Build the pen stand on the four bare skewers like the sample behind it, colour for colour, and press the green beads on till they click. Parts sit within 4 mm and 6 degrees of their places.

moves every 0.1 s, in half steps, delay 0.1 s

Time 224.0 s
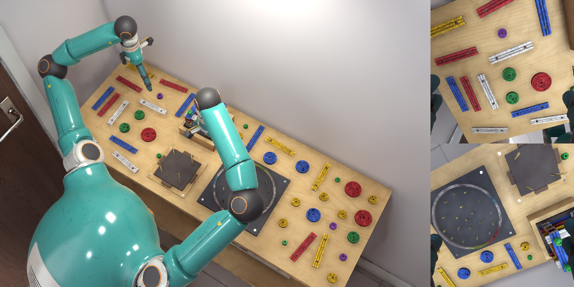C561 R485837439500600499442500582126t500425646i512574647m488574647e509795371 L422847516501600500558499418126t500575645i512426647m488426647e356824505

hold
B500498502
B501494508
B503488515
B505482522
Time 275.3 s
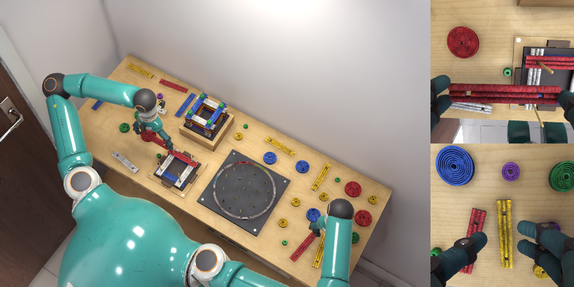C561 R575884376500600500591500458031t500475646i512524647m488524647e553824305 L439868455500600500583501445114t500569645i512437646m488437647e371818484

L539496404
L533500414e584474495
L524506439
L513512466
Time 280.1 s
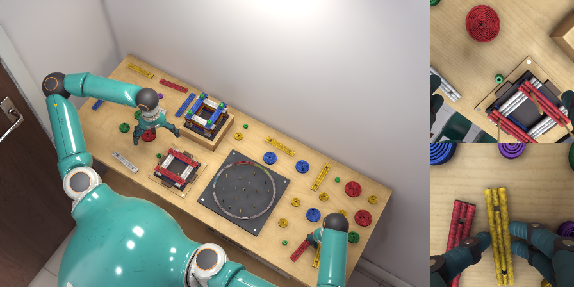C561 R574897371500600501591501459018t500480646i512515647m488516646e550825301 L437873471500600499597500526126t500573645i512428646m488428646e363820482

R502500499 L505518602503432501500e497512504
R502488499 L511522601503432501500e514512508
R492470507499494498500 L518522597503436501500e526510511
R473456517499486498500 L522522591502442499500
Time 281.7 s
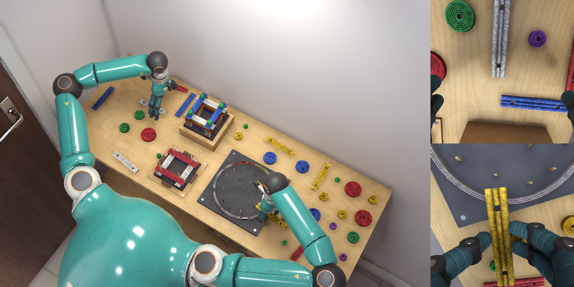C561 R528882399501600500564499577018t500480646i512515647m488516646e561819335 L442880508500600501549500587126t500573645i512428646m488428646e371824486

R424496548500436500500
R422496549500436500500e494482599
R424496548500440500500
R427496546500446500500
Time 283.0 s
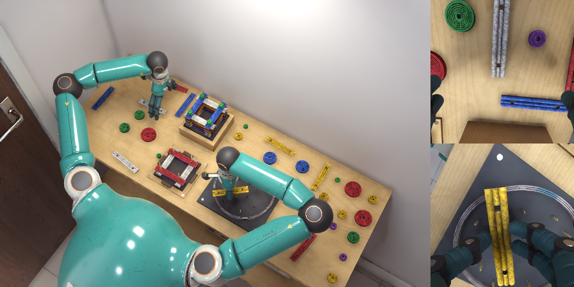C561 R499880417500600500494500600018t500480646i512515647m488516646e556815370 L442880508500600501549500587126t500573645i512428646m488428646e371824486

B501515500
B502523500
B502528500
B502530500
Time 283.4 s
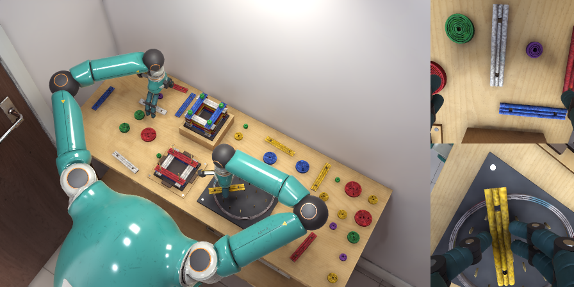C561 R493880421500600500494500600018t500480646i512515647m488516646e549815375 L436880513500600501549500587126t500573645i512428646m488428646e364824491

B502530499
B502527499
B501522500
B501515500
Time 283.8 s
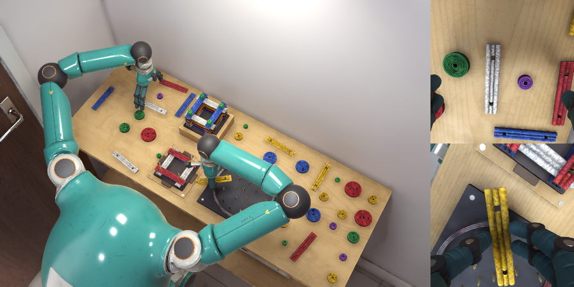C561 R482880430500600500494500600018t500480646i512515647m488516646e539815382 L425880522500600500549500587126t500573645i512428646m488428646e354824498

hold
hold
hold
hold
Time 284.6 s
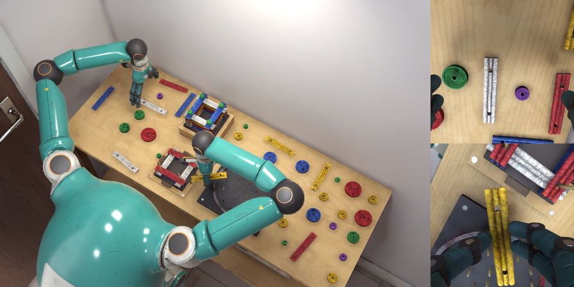C561 R481880431500600500494500600018t500480646i512515647m488516646e538815383 L424880522500600500549500587126t500573645i512428646m488428646e353824499

R495474503500494500500
R482456510500482500500
R467444515500468500500
R446448527500458500500
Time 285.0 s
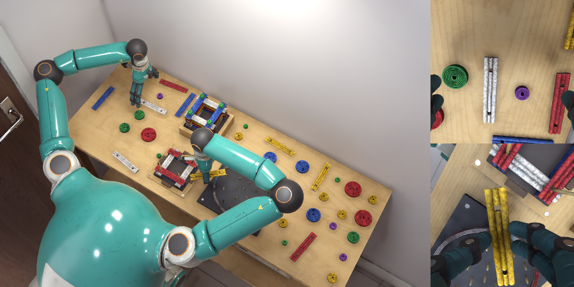C561 R478873432500600500484500599018t500480646i512515647m488516646e536812386 L424880522500600501549500587126t500573645i512428646m488428646e353824499

R427460537500450500500
R416474543500448500500e445482582
R412486543500448500500e439486581
R412496543500448500500e436496580
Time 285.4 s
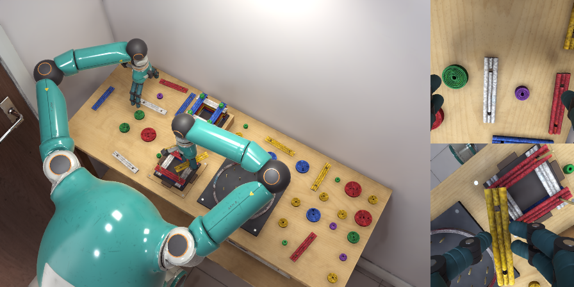C561 R459865441500600500445500583018t500480646i512515647m488516646e524808403 L424880522500600500549500587126t500573645i512428646m488428646e353824499

R415504544500448500500e435506576
R422512540500452500500e439514567
R434520534501460502500e447516554
R457522521501476502500
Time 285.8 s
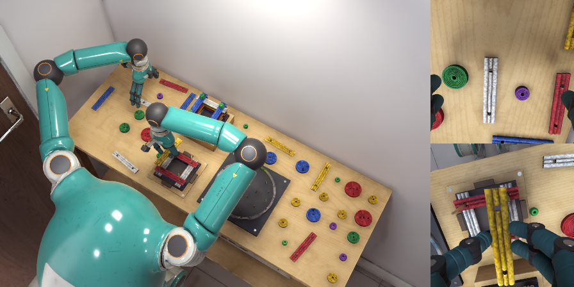C561 R442867449500600499419500558018t500480646i512515647m488516646e510810418 L424880522500600501549500587126t500573645i512428646m488428646e353824499

R479522511502490499500
R493514504502496499500
R498504501501498502500
hold
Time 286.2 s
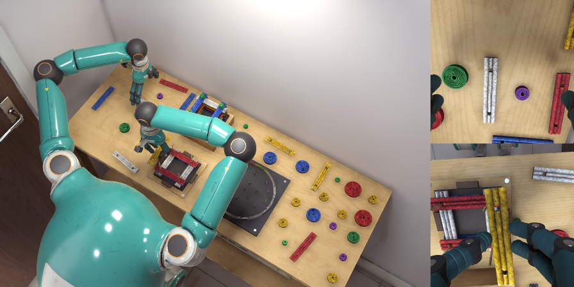C561 R439871451500600500416500554018t500480646i512515647m488516646e507812421 L424880522500600500549500587126t500573645i512428646m488428646e353824499

hold
R508500498500502500500
R514502497500504500500
R519504497500506500500
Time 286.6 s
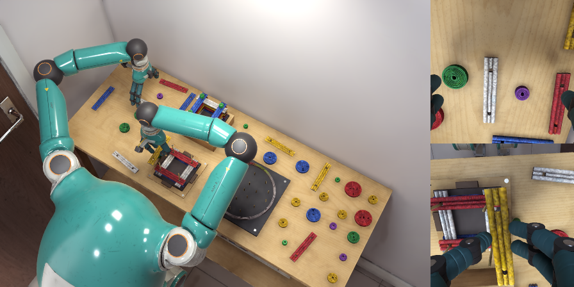C561 R440870451500600500416500555018t500480646i512515647m488516646e509812420 L424880522500600500549500587126t500573645i512428646m488428646e353824499

R520504496500506500500
R516502496500504500500
R510502497500504500500
R506506499
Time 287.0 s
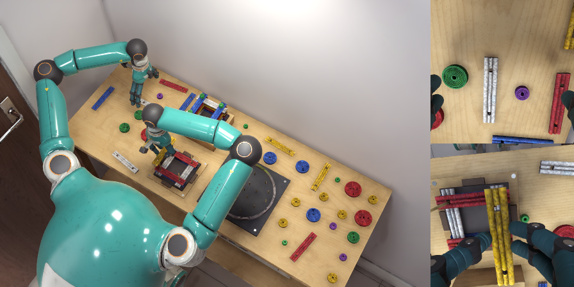C561 R444871450500600500418500558018t500480646i512515647m488516646e512813418 L424880522500600500549500587126t500573645i512428646m488428646e353824499

R503512501
R500514500
R500516500
R500524500
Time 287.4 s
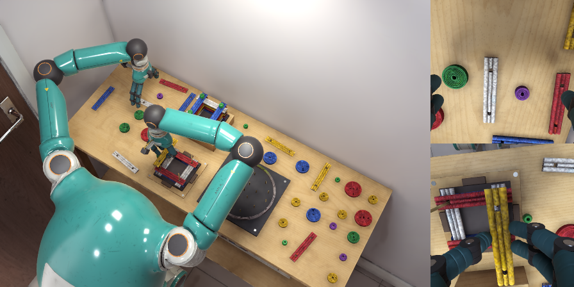C561 R444874450500600500419500558018t500480646i512515647m488516646e512814418 L424880522500600500549500587126t500573645i512428646m488428646e353824499

R500534500
R500546500
R500550500t500505499i500494498m500496499e498518508
R500538500e500512504
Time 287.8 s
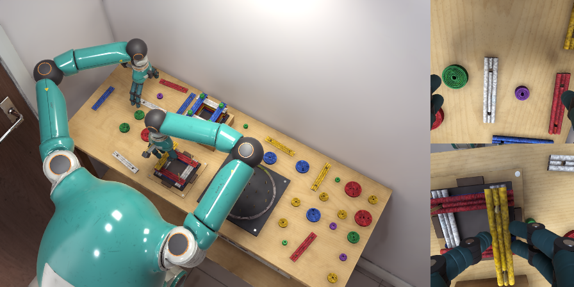C561 R444884450500600500419500558018t500480646i512515647m488516646e513819420 L424880522500600500549500587126t500573645i512428646m488428646e353824499

R500522500
R500512500
hold
hold
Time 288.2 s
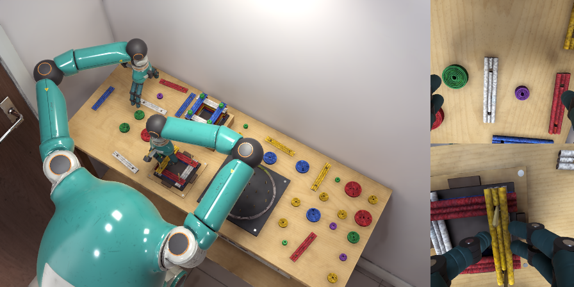C561 R444887450500600500419500558018t500480646i512514647m488516646e513820420 L424880522500600501549500587126t500573645i512428646m488428646e353824499

hold
R500498500t500503499i500497499m500498499 L500488500500494500500
R500494500t500501500i500499500m500499500 L499474503500484500500
R500484500t500498500i500502500m500502500 L497464511500468500500
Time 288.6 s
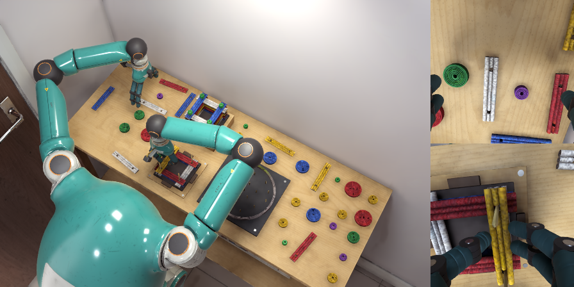C561 R444886450500600500419500558019t500479647i512515647m488516646e513820420 L424876523500600500541500591126t500573645i512428646m488428646e353823499

R502470499t500497500i500503500m500503500 L494464522500452500500
R511444499500504500500t500496500i500504500m500504500 L490474535500442500500
R528424496500512500500t500493500i500510500m500508500 L486488546500436500500
R554426491500522500500t500487499i500517500m500516500 L484502550500434500500
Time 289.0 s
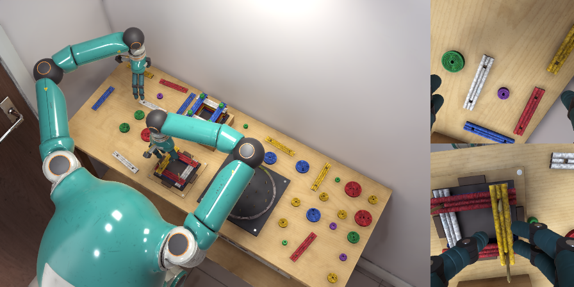C561 R447875449500600500421500562028t500474647i512520647m488521646e515815417 L422872530500600500503500600126t500573645i512428646m488428646e354822499

R577438488500528500500t500481499i500523500m500522500 L484512550501436502500
R594458485500532500500t500476499i500526500m500526500e553482430 L486518549503436501500
R605476484497536499500t500474500i500527500m500527500e557492424 L486522549502434499500
R608488485498538501500t500474500i500527500m500527500e554502423 L483524548502434499500e511504503
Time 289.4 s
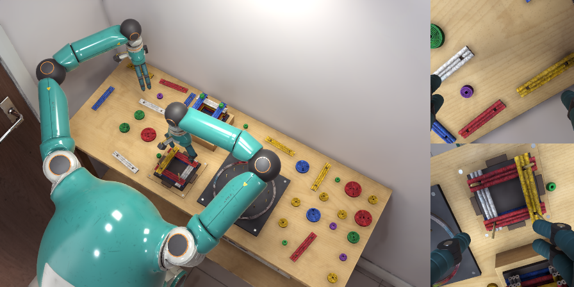C561 R467865447500600500438500579084t500448646i512549648m488549647e527811402 L418875540500600500455500589126t500573645i512428646m488428646e356824500

R608498485500538500500t500479500i500522499m500520500 L485526547501436502500
R610504484499536498500i500515499m500514499 L487524543500440500500
R610510484499536498500t500493499i500507499 L487526539502446499500
R608512485500536500500 L490522533503462501500
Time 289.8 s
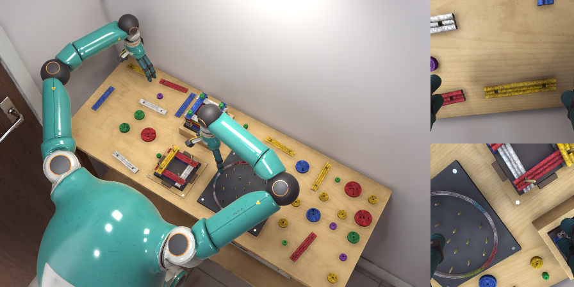C561 R491865444500600500463500593126t500427646i512572647m488571647e537814385 L415881550500600500420500560126t500573645i512428646m488428646e359826501

R607516483500536500500t500499500e525512432 L493514524501478502500
R607518483499536498500m500501500 L496508514500490500500
R606518486501538497500
R606520486500538500500
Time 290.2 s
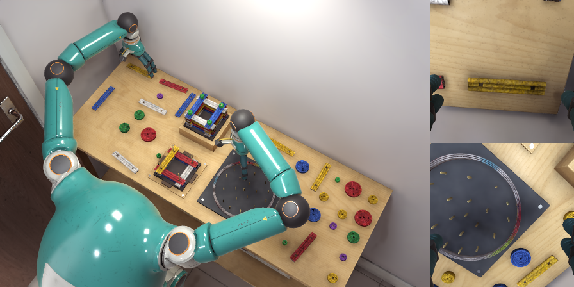C561 R515869441500600500491500600126t500426646i512572647m488573646e542818371 L414883554500600500414500551126t500573645i512428646m488428646e361827501

R608522485500536500500
R607524483500536500500
R605524484501536497500
R605524484501536497500e504508478
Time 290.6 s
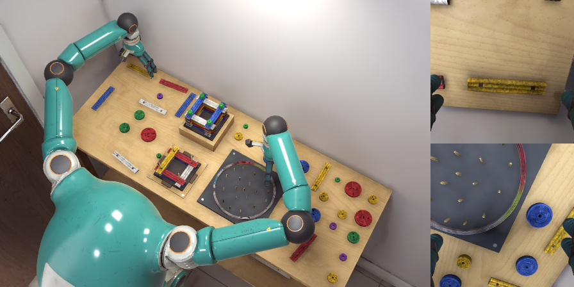C561 R541875437500600500522500598126t500426646i512572647m488573646e545822363 L414883553500600500414500551126t500573645i512428646m488428646e361827501

R605526484500536500500e502506483
R606526486500536500500
R604526487499536498500
R597526486499530498500
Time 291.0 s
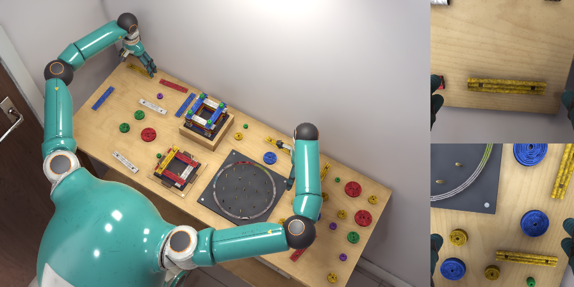C561 R562880434499600500545501589126t500426646i512572647m488573646e545824362 L414883553500600500414500551126t500573645i512428646m488428646e361827501

R588524486502522499500
R565516490502514499500
R540510494
R518504499499502498500
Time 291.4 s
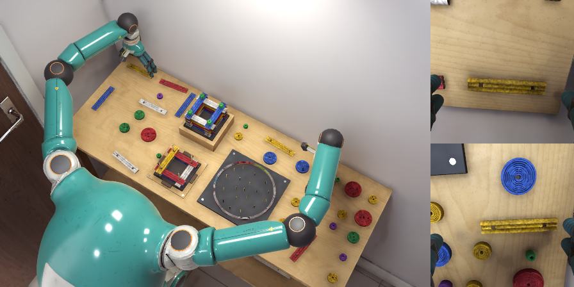C561 R577884432499600500555500583126t500426646i512572647m488573646e546827364 L414883553500600500414500551126t500573645i512428646m488428646e361827501

hold
R500500500
hold
hold
L499506507
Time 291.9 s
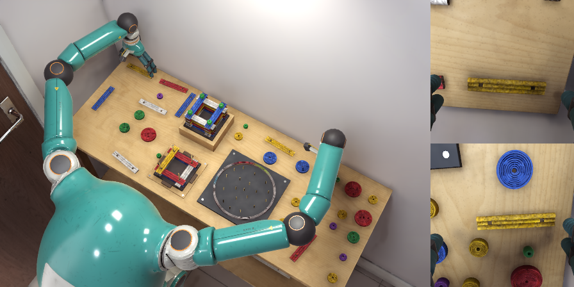C561 R577884432500600500556500583126t500426646i512572647m488573646e546827365 L414883553500600500414500551126t500573645i512428646m488428646e361827501

L500514513500502500500
L501532518
L502546520
L500548513
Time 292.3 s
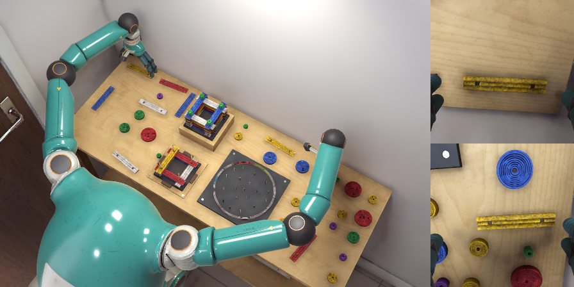C561 R577884432500600500556500583126t500426646i512572647m488573646e546827365 L414888557500600500414500552126t500573645i512428646m488428646e364831502

L500540504502502499500
L500526500
L499514498500500500500
L500508500
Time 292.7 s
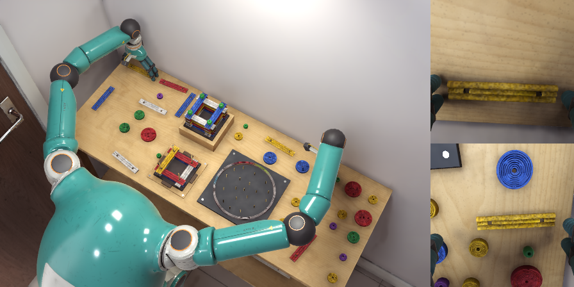C561 R577884432500600500556500583126t500426646i512572647m488573646e546827365 L414895558500600500415500552126t500573645i512428646m488428646e364833503

hold
hold
Lt500495500i500505500m500505500
Lt500494500i500506500m500506500
Li500506500m500506500
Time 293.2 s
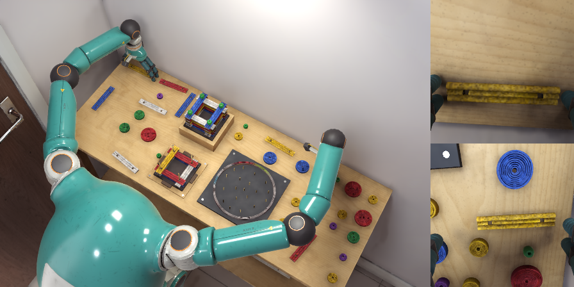C561 R577884432500600500556500583126t500426646i512572647m488573646e546827365 L414896558501600500415501552124t500571645i512429646m488429646e364833503

Lt500496501i500507501m500507501
Lt500496501i500507501m500507501
Li500507501m500507501
Lt500501500i500502501m500502501
Lt500497501i500504501m500504501
Lt500492502i500507502m500507502
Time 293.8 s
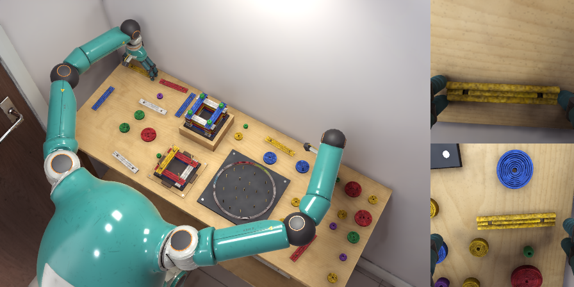C561 R577884432500600500556500583126t500426646i512572647m488573646e546827365 L415896558501600500415501552116t500567646i512434646m488434646e364833503

Lt500489503i500509502m500509502
L498502501
L498492501i500510502m500510502
L498480496
L507468480500502500500
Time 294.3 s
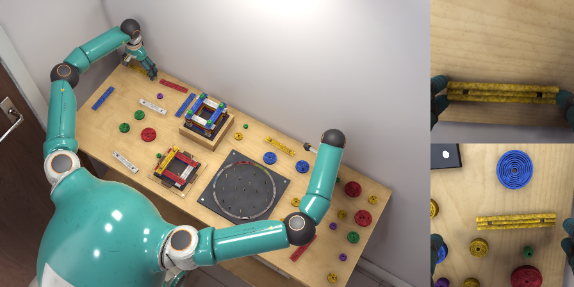C561 R577884432500600500556500583126t500426646i512572647m488573646e546827365 L414894557500600500415500552115t500567646i512435646m488435646e363832503

L518462458500506500500
L530458434500516500500
L534456416500526500500
L538458407500534500500e484466491
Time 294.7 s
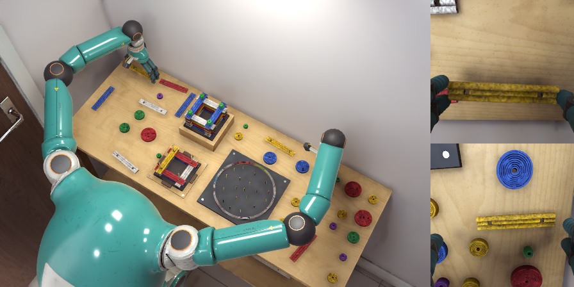C561 R577884432500600500556500583126t500426646i512572647m488573646e546827365 L420885544500600501422500562115t500568646i512436646m488436646e359827501

L540460406498538501500
L540460406498540501500
L540462406497540499500
L540464406497540499500
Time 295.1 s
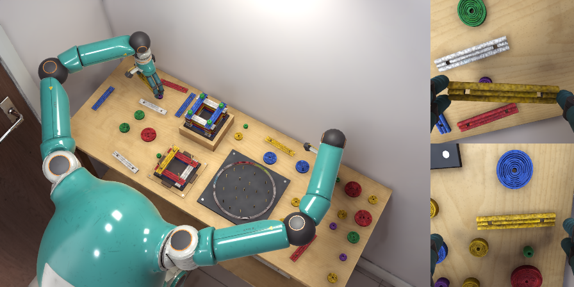C561 R577884432500600500556500583126t500426646i512572647m488573646e546827365 L429876523500600501443499583115t500568646i512436646m488436646e358821499

L542464405498540501500
L541464403498538501500
L541466403499538498500
L541468403499540498500e537476493
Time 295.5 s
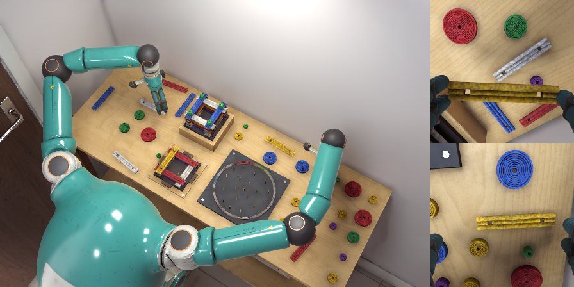C561 R577884432500600500556500583126t500426646i512572647m488573646e546827365 L438868502500600501471499596115t500568646i512436646m488436646e364817499

L539470404498540501500e545474491
L541470403498538501500
L542472402498538501500
L542476402498540501500
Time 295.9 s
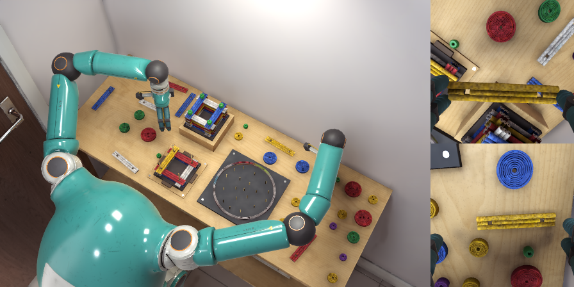C561 R577884432500600500556500583126t500426646i512572647m488573646e546827365 L449861477500600501504499600115t500568646i512436646m488436646e376812497

L542478402499540498500
L542484402499538498500
L541490400498538501500
L541498400498540501500e576486468
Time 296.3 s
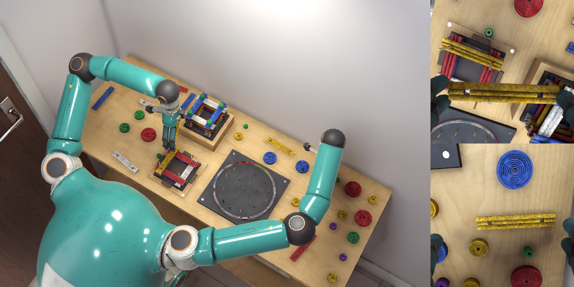C561 R577884432500600500556500583126t500426646i512572647m488573646e546827365 L457858458500600501530500595115t500568646i512436646m488436646e392809492

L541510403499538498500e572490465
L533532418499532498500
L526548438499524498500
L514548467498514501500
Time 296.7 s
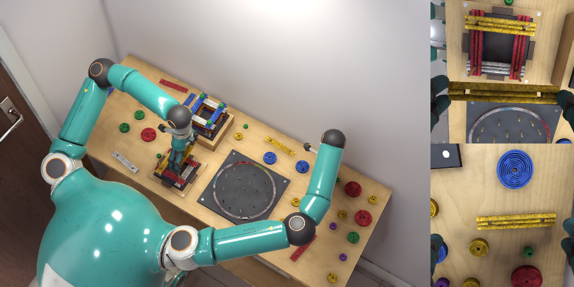C561 R577884432500600500556500583126t500426646i512572647m488573646e546828365 L465866439500600501554500584115t500568646i512436646m488436646e406809486

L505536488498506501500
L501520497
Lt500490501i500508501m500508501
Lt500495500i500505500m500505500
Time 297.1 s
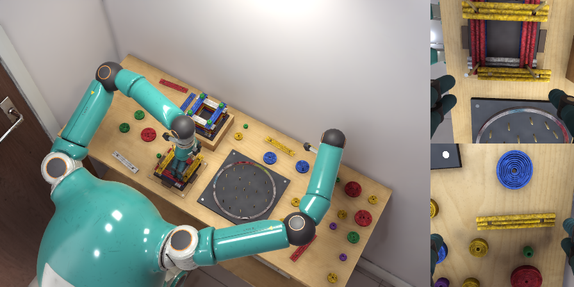C561 R577884432500600500556500583126t500426646i512572647m488573646e546828365 L466869438500600500555500584096t500557648i512444648m488444648e408812486

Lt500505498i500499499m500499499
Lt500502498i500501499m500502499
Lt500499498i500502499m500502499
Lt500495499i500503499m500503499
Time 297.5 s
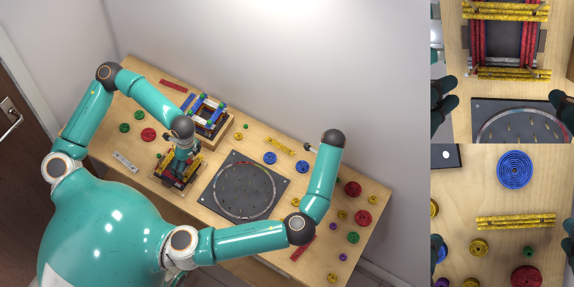C561 R577884432500600500556500583126t500426646i512572647m488573646e546828365 L466869439500600500555500584095t500558646i512446647m488446647e408812486

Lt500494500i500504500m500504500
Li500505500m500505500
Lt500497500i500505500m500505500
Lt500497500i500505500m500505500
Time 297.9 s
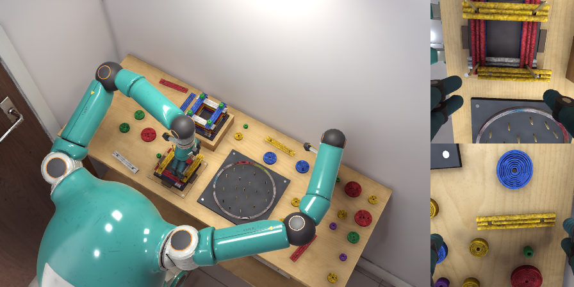C561 R577884432500600500556500583126t500426646i512572647m488573646e546828365 L466869439500600500555500584084t500553646i512451647m488451647e408812486

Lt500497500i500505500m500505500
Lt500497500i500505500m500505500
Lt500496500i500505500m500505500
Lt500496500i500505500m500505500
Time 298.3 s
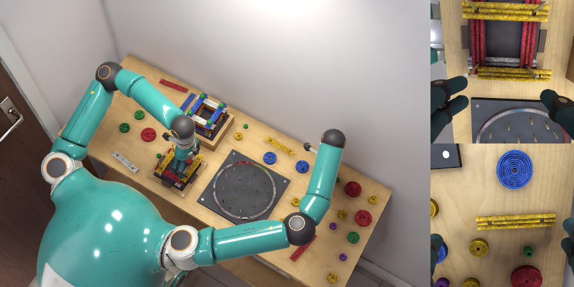C561 R577884432500600500556500583126t500426646i512572647m488573646e546828365 L466869439500600500555500584075t500549646i512457647m488457647e408812486

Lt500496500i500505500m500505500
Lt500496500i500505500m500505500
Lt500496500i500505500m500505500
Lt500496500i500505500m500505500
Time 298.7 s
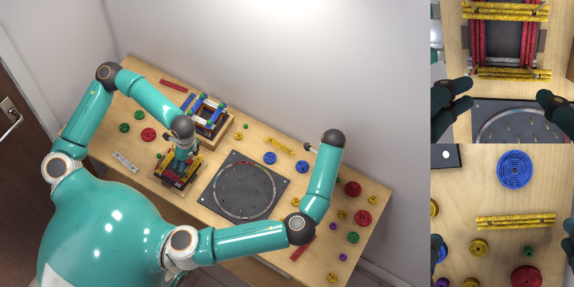C561 R577884432500600500556500583126t500426646i512572647m488573646e546828365 L466869439500600500555500584063t500544646i512463647m488463647e408812486

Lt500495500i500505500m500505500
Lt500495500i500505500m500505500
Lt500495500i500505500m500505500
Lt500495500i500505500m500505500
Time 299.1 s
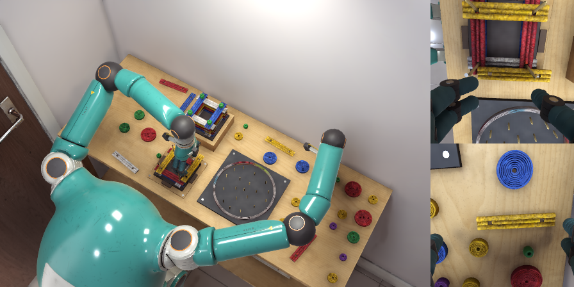C561 R577884432500600500556500583126t500426646i512572647m488573646e546828365 L466869439500600500555500584052t500538646i512469647m488469647e408812486

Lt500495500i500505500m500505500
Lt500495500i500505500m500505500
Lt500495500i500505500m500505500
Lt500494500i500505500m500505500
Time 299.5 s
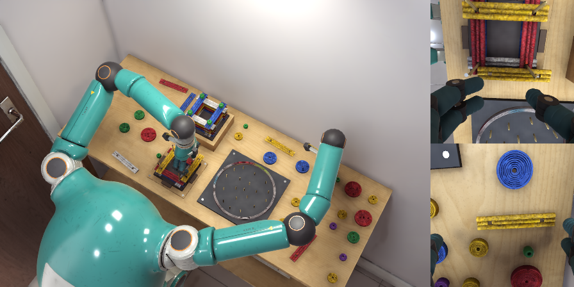C561 R577884432500600500556500583126t500426646i512572647m488573646e546828365 L466869439500600500555500584041t500533646i512474647m488474647e408812486

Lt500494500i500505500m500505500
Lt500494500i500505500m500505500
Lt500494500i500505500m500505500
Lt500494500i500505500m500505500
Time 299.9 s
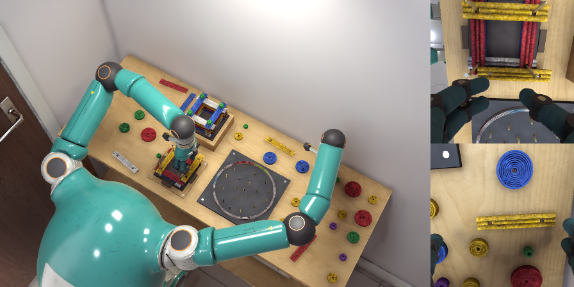C561 R577884432500600500556500583126t500426646i512572647m488573646e546828365 L466869439500600500555500584027t500524646i512480647m488481647e408812486

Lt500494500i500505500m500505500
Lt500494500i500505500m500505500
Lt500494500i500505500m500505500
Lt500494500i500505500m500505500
